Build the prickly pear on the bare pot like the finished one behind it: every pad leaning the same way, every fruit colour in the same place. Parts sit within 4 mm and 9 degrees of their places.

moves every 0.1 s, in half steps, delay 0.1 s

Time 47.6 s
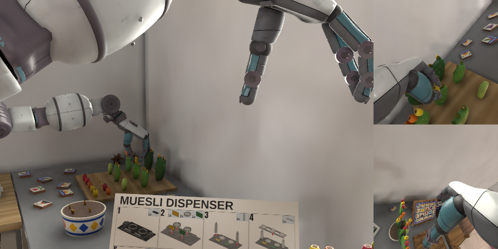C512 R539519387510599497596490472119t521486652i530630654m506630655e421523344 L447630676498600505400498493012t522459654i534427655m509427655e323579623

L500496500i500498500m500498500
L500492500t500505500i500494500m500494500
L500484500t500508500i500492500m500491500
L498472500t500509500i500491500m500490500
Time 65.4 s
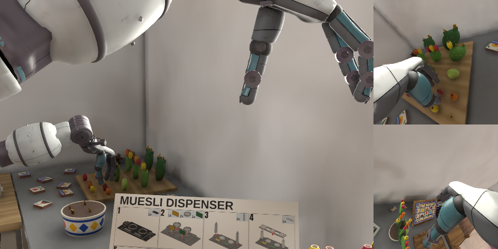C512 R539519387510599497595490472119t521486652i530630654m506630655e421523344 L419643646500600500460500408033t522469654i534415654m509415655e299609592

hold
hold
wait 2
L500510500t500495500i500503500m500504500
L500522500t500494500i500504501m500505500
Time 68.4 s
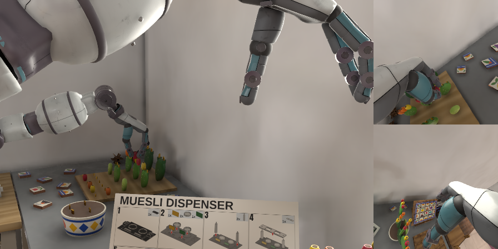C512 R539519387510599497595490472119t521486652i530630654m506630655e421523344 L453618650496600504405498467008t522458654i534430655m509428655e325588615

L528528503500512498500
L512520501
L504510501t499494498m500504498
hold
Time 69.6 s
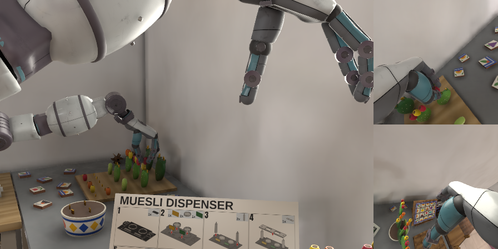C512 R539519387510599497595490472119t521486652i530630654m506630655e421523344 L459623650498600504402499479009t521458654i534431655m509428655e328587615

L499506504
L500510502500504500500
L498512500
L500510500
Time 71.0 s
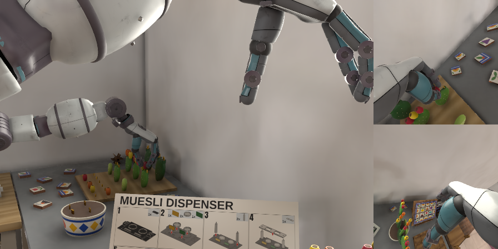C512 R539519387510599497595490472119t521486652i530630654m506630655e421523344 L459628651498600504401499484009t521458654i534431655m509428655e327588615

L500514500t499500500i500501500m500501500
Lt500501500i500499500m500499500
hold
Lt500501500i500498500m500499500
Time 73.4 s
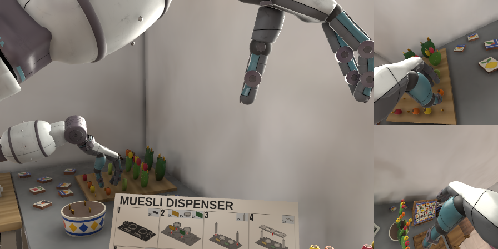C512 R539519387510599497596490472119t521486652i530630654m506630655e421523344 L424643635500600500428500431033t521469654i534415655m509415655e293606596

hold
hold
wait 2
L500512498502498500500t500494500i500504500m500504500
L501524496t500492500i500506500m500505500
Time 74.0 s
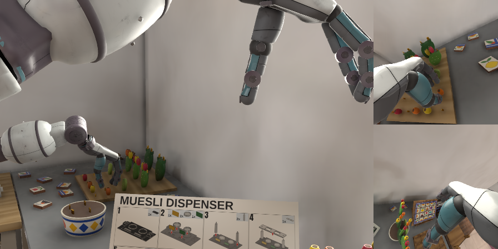C512 R539519387510599497595490472119t521486652i530630654m506630655e421523344 L424643635500600500428500430032t521468654i534416655m509415655e293606596

L501528496m500505500
L502522499t500493500i500506500m500506500
L500518500t500494500i500506500m500505500
L500514500t500494500i500506500m500506500
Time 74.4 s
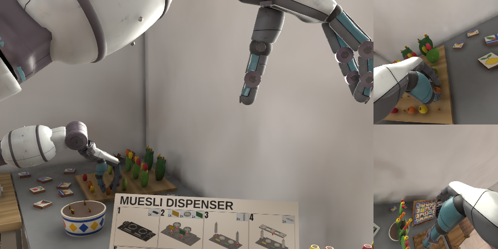C512 R539519387510599497596490472119t521486652i530630654m506630655e421523344 L424649635500600500429500430015t521459654i534424655m509423655e293607594

Lt500499500i500506500m500506500
L500502500t500500499i500506500m500506500
Lt500496498i499502499m500501499
Lt501490498i499501499m500501499
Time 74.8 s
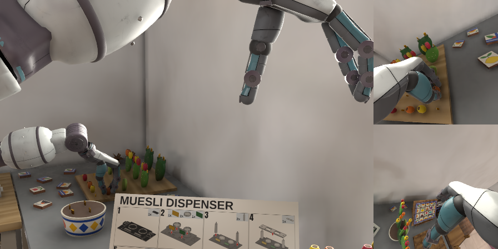C512 R539519387510599497595490472119t521486652i530630654m506630655e421523344 L424649635500600500429500430010t521459654i534429655m509428655e293607594

Lt501489498i499501499
Lm499502499
L500498500t501492498
L502486500i499504499m500503498
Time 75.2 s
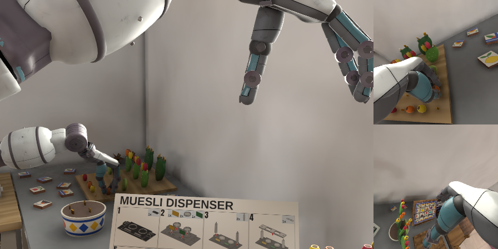C512 R539519387510599497595490472119t521486652i530630654m506630655e421523344 L424649635500600500429500430009t521456654i534427655m509426655e293607594

L503468503t500493498
L513448505500506500500
L526432511500514502500
L551422519501528502500
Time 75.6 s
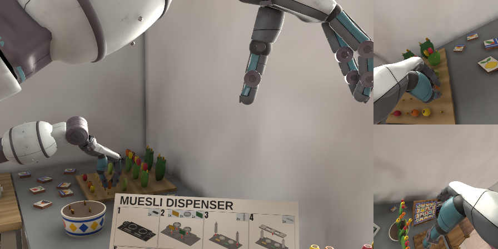C512 R539519387510599497595490472119t521486652i530630654m506630655e421523344 L427639636499600501425500434009t521456654i534428655m509426654e296605599

L576418525501542502500
L594422529501546502500
L602430529501544502500
L595448526501534502500
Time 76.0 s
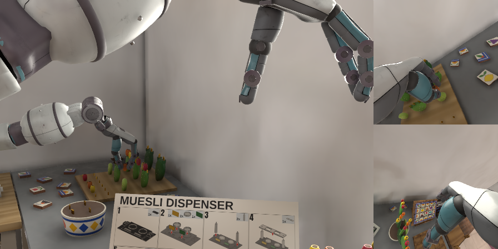C512 R539519387510599497595490472119t521486652i530630654m506630655e421523344 L445623641497600503408499460009t521456654i534428655m509426654e313593612

L583466521502526500500
L564490516500518498500
L547508512500510498500
L525522506500506498500
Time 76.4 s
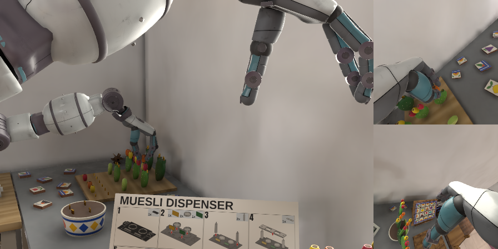C512 R539519387510599497596490472119t521486652i530630654m506630655e421523344 L460620645497600504404498473009t521456654i534428655m509426654e328588614

L512526503
L503520503
L502510500500500500500
hold
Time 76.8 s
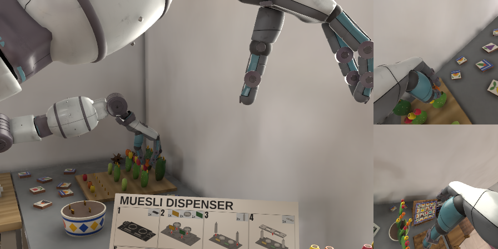C512 R539519387510599497596490472119t521486652i530630654m506630655e421523344 L461624646497600505403499475009t521456654i534428655m509426654e329589613

hold
hold
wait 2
L498502500500510500500
L496506499500518500500
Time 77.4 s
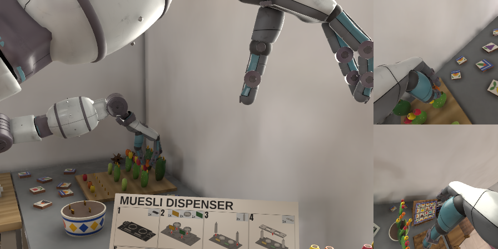C512 R539519387510599497595490472119t521486652i530630654m506630655e421523344 L461624646498600505403499476009t521456654i534428655m509426654e329588614

L498508500500514500500
L500510500
L500510500
L500512500
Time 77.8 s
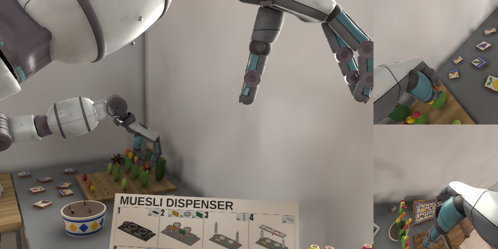C512 R539519387510599497595490472119t521486652i530630654m506630655e421523344 L461626645498600505401499484009t521456654i534428655m509426654e328588614

L500512500
L500510500
L500508502
L498508501
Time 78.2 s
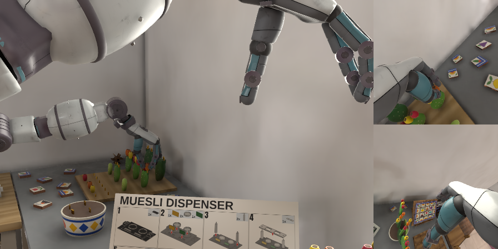C512 R539519387510599497596490472119t521486652i530630654m506630655e421523344 L461628645498600505401499484009t521456654i534428655m509426654e328589614

L498506500
hold
hold
hold
hold
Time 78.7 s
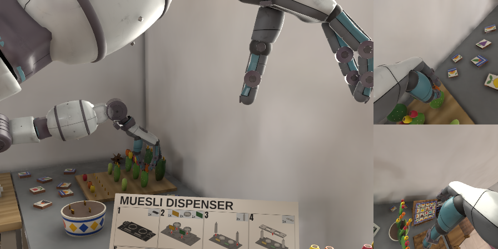C512 R539519387510599497595490472119t521486652i530630654m506630655e421523344 L461629646498600505401499484009t521456654i534428655m509426654e328589613

L500508500t500497499i500502499m500502499
L500514500t500501500i500501500m500501500
L500512500i500499500m500499500
hold
L500500500t500501500i500498500m500498500
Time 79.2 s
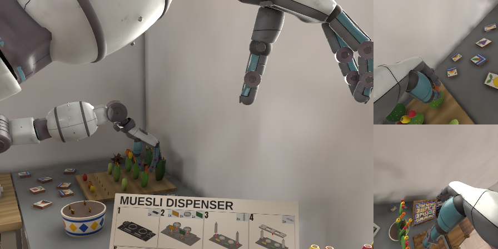C512 R539519387510599497596490472119t521486652i530630654m506630655e421523344 L461631646498600505401499483011t521458654i534427655m509425654e328589613

L500498500i500498500m500498500
L500492500t500505500i500494500m500494500
L500484500t500508500i500492500m500492500
L500472500t500510500i500491500m500490500
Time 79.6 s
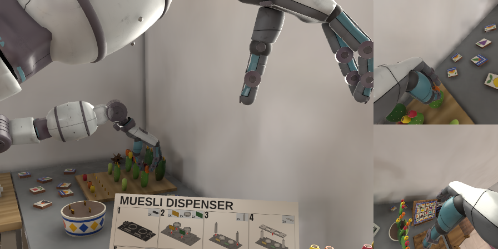C512 R539519387510599497596490472119t521486652i530630654m506630655e421523344 L461629646498600505401499484021t521462654i534421655m509419654e328589613

L496462501m500494500
L485456509t500504499m500498500
L471456518500498500500m500502500
L448466528
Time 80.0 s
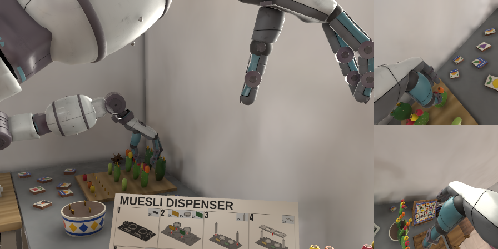C512 R539519387510599497596490472119t521486652i530630654m506630655e421523344 L458620647498600505401499483034t521469653i534415655m509414654e325586616

L424476539498498500500
L403492550496496499500
L391504555496494499500
L386522552496496499500
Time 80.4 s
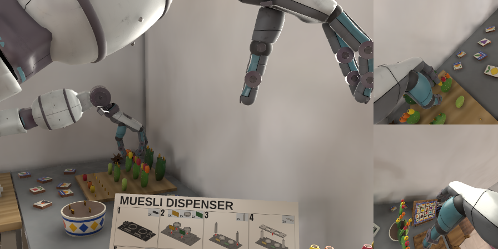C512 R539519387510599497596490472119t521486652i530630654m506630655e421523344 L438618657499600504402499480033t521469653i534415655m509416654e307584621

L387534548496496499500
L390550545496496499500
L393558539498496500500e407500485
L396562536498496500500
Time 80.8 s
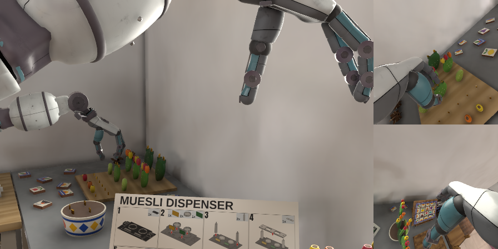C512 R539519387510599497596490472119t521486652i530630654m506630655e421523344 L415628667500600501403500477033t521469653i534415655m509416654e285583621

L401560535
L414554532500498500500
L432548526500498500500
L454536518498498501500
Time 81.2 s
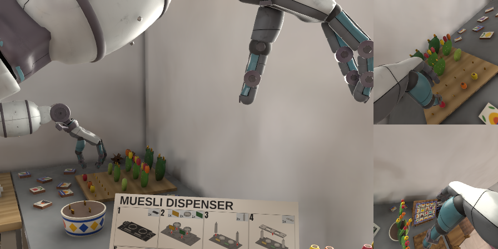C512 R538519387510599497595490472119t521486652i530630654m506630655e421523344 L396639674501600501403501476033t521469653i534415655m509416654e271582617

L473526510
L488514505
L493508502
hold
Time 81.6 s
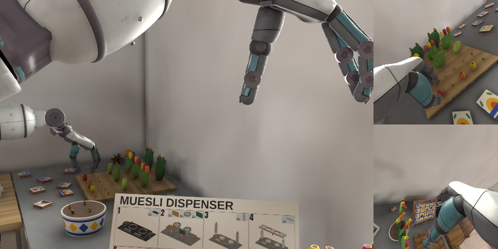C512 R539519387510599497595490472119t521486652i530630654m506630655e421523344 L392643675500600500403500475033t521469653i534415655m509416654e269582616

hold
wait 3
L499512498502500500500t500497500i500505499m500503500
L497524497t500496500i500507499m500505500
L499528498
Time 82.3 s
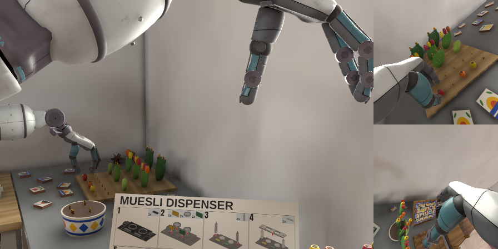C512 R539519387510599497595490472119t521486652i530630654m506630655e421523344 L391645675500600500403500475030t521468653i534418655m509417654e268583615

L500522500500498500500t500496500i500505500m500505500
L500518500i500504500m500505500
L500512498t500497500i500504500m500505500
L500506498t500497500i500504500m500505500
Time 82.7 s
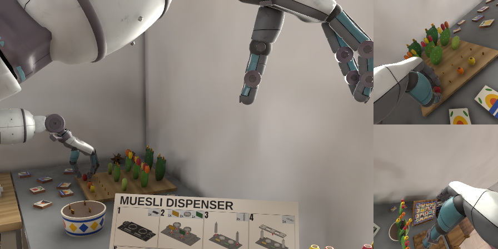C512 R539519387510599497596490472119t521486652i530630654m506630655e421523344 L391649675500600500403500474019t521464653i534424654m509423655e269585614

Lt500496500i500504500m500505500
L500502500t500496500i500504500m500505500
Lt500496500i500505500m500501500
Lt500501500i500505500
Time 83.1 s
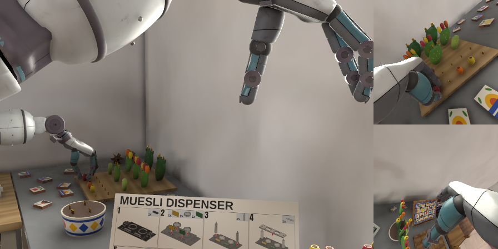C512 R539519387510599497595490472119t521486652i530630654m506630655e421523344 L391650675500600501403500474012t521460653i534429655m510428655e269585614

Lt500497500i499501500m499503499
L500498500t501496499i499500499
L500486500
L502470500
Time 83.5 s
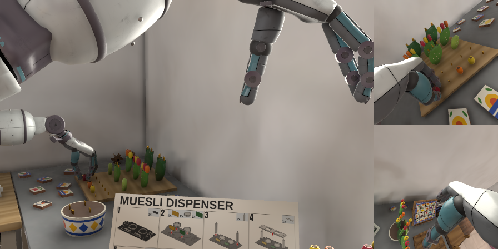C512 R539519387510599497596490472119t521486652i530630654m506630655e421523344 L391649675500600500403500474010t522460653i534429655m509429655e269584614

L511452499t500497499
L525440498500498500500t499497499
L552430498502494500500
L576426494502490500500
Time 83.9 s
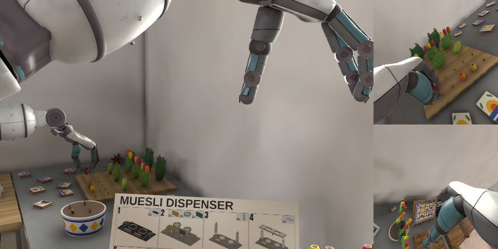C512 R538519387510599497595490472119t521486652i530630654m506630655e421523344 L395639675500600501404500473010t522459653i534429654m509429655e272582618

L593436490503488503500e578506517
L599448490503486503500e592514512
L593464492504486501500
L576478494504488501500
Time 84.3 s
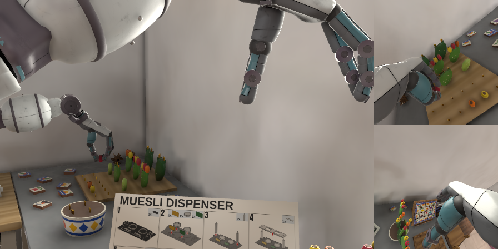C512 R539519387510599497595490472119t521486652i530630654m506630655e421523344 L415626673498600503407499464010t522459653i534429654m509429655e290583621

L553490495504492501500
L532500498502496500500
L515504499t499497499
L506502500500498498500
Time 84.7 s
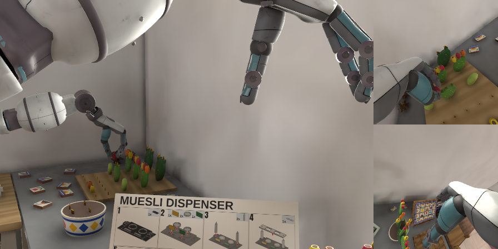C512 R539519387510599497596490472119t521486652i530630654m506630655e421523344 L425624672497600504409499459010t522459653i534429654m509429655e298585621

hold
hold
hold
L500500500
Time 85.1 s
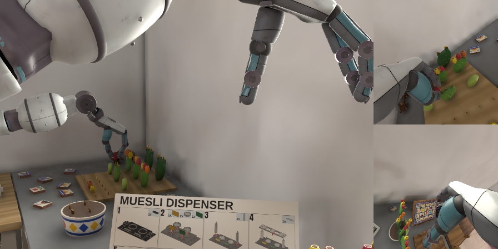C512 R539519387510599497595490472119t521486652i530630654m506630655e421523344 L426625672498600505409500459010t521459653i534429654m509429655e298585620

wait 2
L502504500
L501508502500502500500
L501512502
L500512502
L500510500
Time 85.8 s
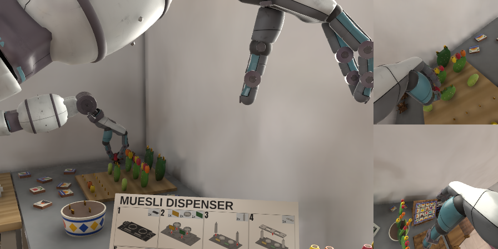C512 R539519387510599497595490472119t521486652i530630654m506630655e421523344 L426626672498600505409500459010t521459653i534429654m509429655e298586620

L500510500
L500510500
L500508500
L500504500
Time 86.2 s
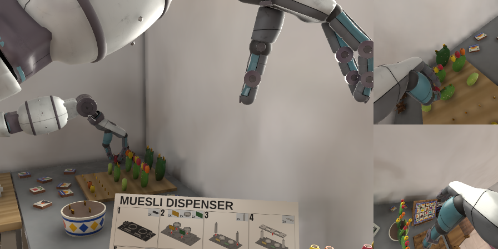C512 R539519387510599497595490472119t521486652i530630654m506630655e421523344 L426629672498600505409500459010t521459653i534429654m509429655e298586619

hold
hold
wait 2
L500508500t499499500m500501500
L500514500t500499500i500501500m500501500
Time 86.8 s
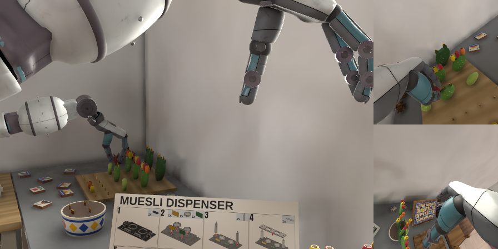C512 R539519387510599497595490472119t521486652i530630654m506630655e421523344 L426629672498600505409500459010t521459653i534429654m509429655e298586619

Lt500501500i500499500m500499500
hold
Lt500501500i500498500m500498500
L500498500t500502500i500498500
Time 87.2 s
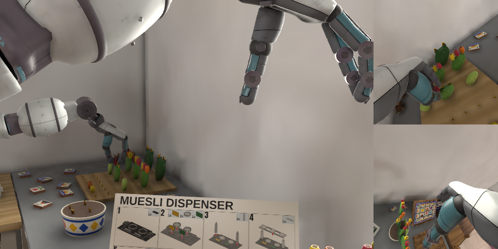C512 R539519387510599497596490472119t521486652i530630654m506630655e421523344 L426631672498600505409500459013t521461653i534428654m509427655e298587619

L500492500t500505500i500494500m500494500
L500484500t500508500i500490500m500489499
L500474500t500508500i500490500m500489499
L498464500t500504500i500493500
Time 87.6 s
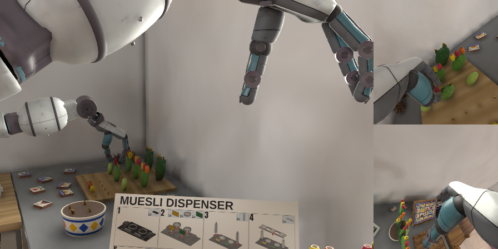C512 R539519387510599497596490472119t521486652i530630654m506630655e421523344 L426628672498600505409500459026t521467653i534420654m509420655e298586620

L491460494m500498500
L481464487500502500500
L469478474500506500500
L459492465498508500500
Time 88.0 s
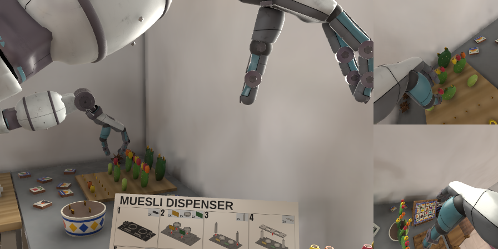C512 R539519387510599497596490472119t521486652i530630654m506630655e421523344 L423621670498600505408500460033t521469653i534416654m509415654e293584621

L449514458496510499500
L444536453496510499500
L440558452496512499500
L444570453496514499500
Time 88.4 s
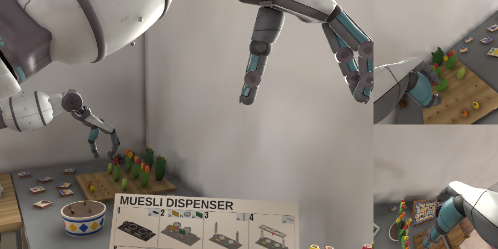C512 R539519387510599497596490472119t521486652i530630654m506630655e421523344 L412625661499600504406500467033t521469653i534416654m509415654e278584618

L452572461496512499500
L464564470496508499500
L480550483
L491534494498502501500
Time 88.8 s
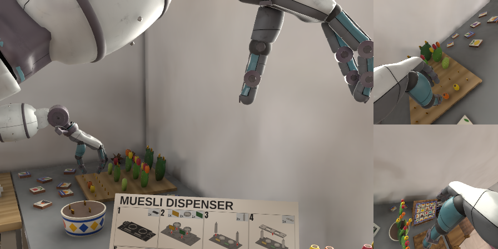C512 R539519387510599497595490472119t521486652i530630654m506630655e421523344 L402639653500600501403500474033t521469653i534416654m509416654e269587612

L499518498e502508492
L500510500500502500500
hold
L498502500
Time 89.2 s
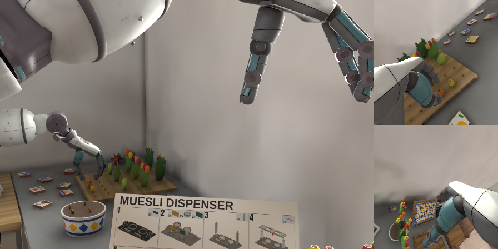C512 R539519387510599497595490472119t521486652i530630654m506630655e421523344 L402643653500600501403500476033t521469653i534416654m509416654e270588611

hold
L500500500
hold
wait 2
L500510498500498500500t500496500i500503500m500503500
